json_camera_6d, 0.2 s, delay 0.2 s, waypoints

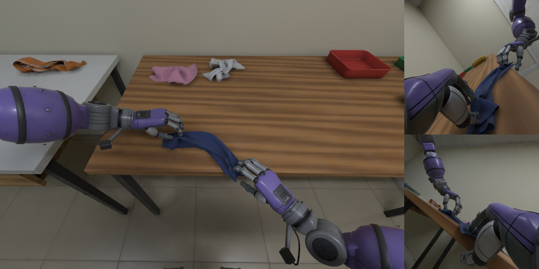R 117 126 467, -49 -10 86, -38 -87 -32, 45, tips 15 17 124, 21 77 125, 4 77 125, -13 76 122. L -91 1 522, 52 44 73, -83 45 32, 22, tips 15 -28 124, 21 -65 125, 4 -66 125, -13 -66 122. Base. Head 0 52. Camera 436, 0 -62 -78
{"right": {"position": [0.117, 0.126, 0.467], "rotation": [-0.780, 0.490, -0.389, -0.383, -0.866, -0.323], "gripper": 0.045, "thumb": [0.015, 0.017, 0.124], "index": [0.021, 0.077, 0.125], "middle": [0.004, 0.077, 0.125], "ring": [-0.013, 0.076, 0.122]}, "left": {"position": [-0.091, 0.001, 0.522], "rotation": [0.188, 0.773, -0.605, -0.833, 0.452, 0.319], "gripper": 0.022, "thumb": [0.015, -0.028, 0.124], "index": [0.021, -0.065, 0.125], "middle": [0.004, -0.066, 0.125], "ring": [-0.013, -0.066, 0.122]}, "base": [0.000, 0.000, 0.000], "head": [0.000, 0.902]}

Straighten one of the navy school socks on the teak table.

{"right": {"position": [0.114, 0.123, 0.463], "rotation": [-0.780, 0.490, -0.389, -0.383, -0.865, -0.324], "gripper": 0.031, "thumb": [0.015, 0.025, 0.124], "index": [0.021, 0.071, 0.125], "middle": [0.004, 0.070, 0.125], "ring": [-0.013, 0.069, 0.122]}, "left": {"position": [-0.091, 0.001, 0.524], "rotation": [0.188, 0.773, -0.606, -0.833, 0.453, 0.318], "gripper": 0.027, "thumb": [0.016, -0.024, 0.125], "index": [0.021, -0.065, 0.125], "middle": [0.004, -0.065, 0.125], "ring": [-0.013, -0.066, 0.122]}, "base": [0.000, 0.000, 0.000], "head": [-0.002, 0.902]}
